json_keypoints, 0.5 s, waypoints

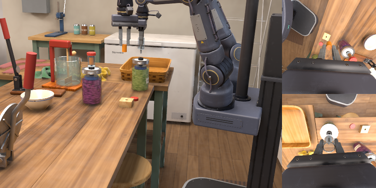R 523 -90 263, 0 0 -100, -31 95 0, 35. L 468 232 305, 0 0 -100, 84 55 0, 20. Base. Camera -172 1571 530, 37 -88 -29, -92 -39 3
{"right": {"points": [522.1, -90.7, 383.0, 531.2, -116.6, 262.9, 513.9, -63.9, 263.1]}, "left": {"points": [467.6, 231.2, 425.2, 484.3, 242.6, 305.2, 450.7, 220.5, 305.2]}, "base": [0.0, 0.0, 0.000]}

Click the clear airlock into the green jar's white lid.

{"right": {"points": [521.2, -90.4, 354.8, 528.9, -111.5, 234.8, 514.7, -68.3, 234.9]}, "left": {"points": [467.6, 231.3, 425.3, 483.2, 242.0, 305.3, 451.9, 221.3, 305.3]}}
